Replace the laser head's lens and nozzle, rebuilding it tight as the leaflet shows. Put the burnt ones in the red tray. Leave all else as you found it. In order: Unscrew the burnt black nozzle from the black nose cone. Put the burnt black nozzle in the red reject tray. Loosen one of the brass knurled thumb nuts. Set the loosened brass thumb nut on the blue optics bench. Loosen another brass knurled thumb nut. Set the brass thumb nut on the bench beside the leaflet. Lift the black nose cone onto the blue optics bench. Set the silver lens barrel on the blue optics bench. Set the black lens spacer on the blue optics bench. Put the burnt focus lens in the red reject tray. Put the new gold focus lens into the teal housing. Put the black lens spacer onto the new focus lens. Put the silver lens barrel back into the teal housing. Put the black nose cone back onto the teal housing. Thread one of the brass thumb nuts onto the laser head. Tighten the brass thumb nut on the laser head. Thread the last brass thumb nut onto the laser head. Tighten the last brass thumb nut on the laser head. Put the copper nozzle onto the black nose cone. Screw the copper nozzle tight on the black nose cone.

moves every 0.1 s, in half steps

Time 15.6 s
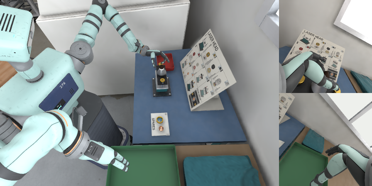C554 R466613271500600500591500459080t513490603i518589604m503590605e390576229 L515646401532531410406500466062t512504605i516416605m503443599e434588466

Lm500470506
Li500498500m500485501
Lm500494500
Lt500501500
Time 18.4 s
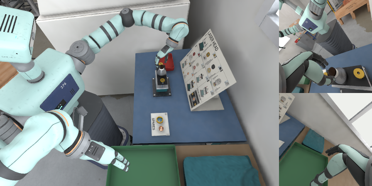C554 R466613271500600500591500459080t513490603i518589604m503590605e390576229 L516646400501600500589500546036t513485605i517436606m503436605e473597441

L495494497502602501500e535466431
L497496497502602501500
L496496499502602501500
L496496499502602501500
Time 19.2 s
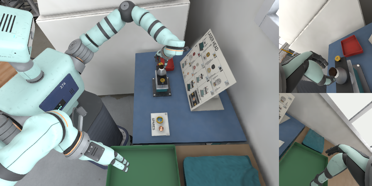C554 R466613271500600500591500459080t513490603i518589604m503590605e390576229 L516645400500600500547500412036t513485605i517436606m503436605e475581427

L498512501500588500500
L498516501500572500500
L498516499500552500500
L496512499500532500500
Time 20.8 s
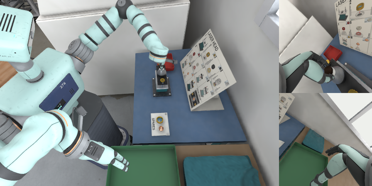C554 R466613271500600500591500459080t513490603i518589604m503590605e390576229 L516651400500600500487500401024t513480605i518442606m503445606e472581434

L496496499501490498500t501487496i500512497m500502499
L496496499501480498500t501484495i500512496m500503498
L496498499500464500500t501484495i499512496
L498496499500448500500t502485496m501504498
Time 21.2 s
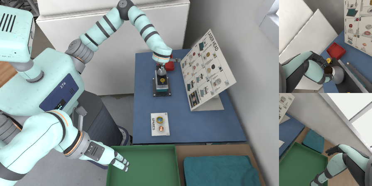C554 R466613271500600500591500459080t513490603i518589604m503590605e390576229 L516651400500600500508500400021t512478604i518444606m503444605e473582431

L496496501500424500500
L496496501500402500500t503484495i499512496
L496496499500392500500t503481495i499514496
L496496499500392500500t503480493i499515495m500505498
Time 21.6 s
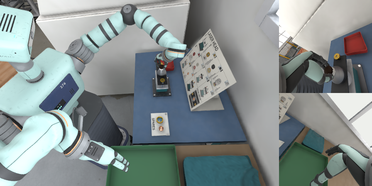C554 R466613271500600500591500459080t513490603i518589604m503590605e390576229 L516651400500600500573500432021t512478604i518444606m504444605e477586427

L496496501500392500500t503480494
L496496501500392500500
L496496499500392500500
L496496499500392500500
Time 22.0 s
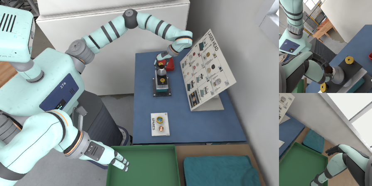C554 R466613271500600500591500459080t513490603i518589604m503590605e390576229 L516651400500600500600500508021t513478604i518444606m504444605e477594432

L496496501500392500500
L496496501501392498500
L496496499501390498500
L496496499498390499500t505480493
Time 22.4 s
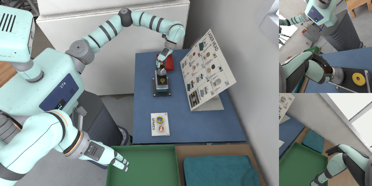C554 R466613271500600500591500459080t513490603i518589604m503590605e390576229 L515651400500600501561499579021t512478604i518444605m504444605e469599446

L496496499498392499500
L496496499499392498500
L496496499501390498500
L496496499499398498500
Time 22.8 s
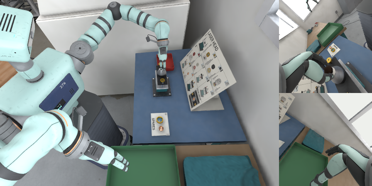C554 R466613271500600500591500459080t513490603i518589604m503590605e390576229 L515651400499600501483499599021t513477604i518444606m504445604e454594458

L495496497497438497500
L495496497499480498500
L497496497
hold
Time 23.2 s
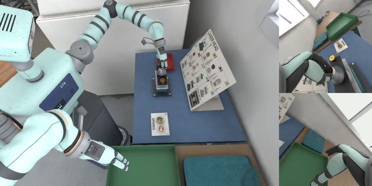C554 R466613271500600500591500459080t513490603i518589604m503590605e390576229 L515651400500600500466500594021t513478604i518444605m504445604e449592461

Lt503485496i499511497m500504499
Lt501495499i500504499m500501500
L496496499500502500500t500501500i500499500m500499500
L496496499500506500500t500501500i500499500m500498500
L496496499500514500500t500501500i500498500m500498500
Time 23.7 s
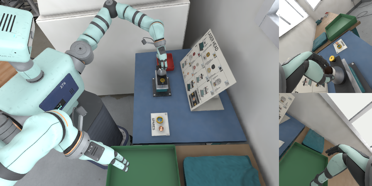C554 R466613271500600500591500459080t513490603i518589604m503590605e390576229 L515651400500600500469500595025t513480604i519443606m503443605e450592461

L496496499500540500500t500502500i500498500m500497500
L498498499502568501500t500505500i500494500m500495500
L498498499502590499500m500495500
L499498498500604500500t500503500i499497500m500497500e571530450
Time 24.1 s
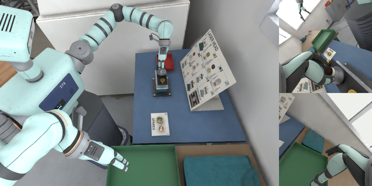C554 R466613271500600500591500459080t513490603i518589604m503590605e390576229 L515651400500600500524500597034t513484605i518437606m503438605e458596456

L499498498500610500500
L499496498500610500500
L496496499502610501500
L497496497502610499500e555488425
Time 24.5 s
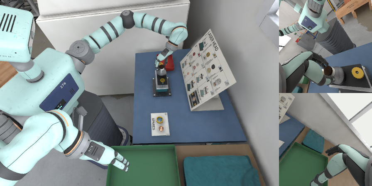C554 R466613271500600500591500459080t513490603i518589604m503590605e390576229 L515651400500600499588501547035t513485604i518437606m503437605e472600443

L497496497502610499500
L497494497504610499500
L496496499504610499500
L498496499502610499500
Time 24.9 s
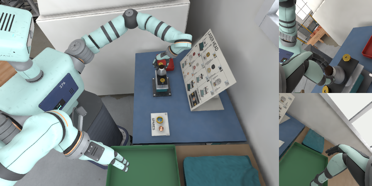C554 R466613271500600500591500459080t513490603i518589604m503590605e390576229 L515651400500600499594500467035t513485604i518437606m503437605e478593431

L498496499502610499500
L498496501502610499500
L498496501502610499500
L496494501502610499500
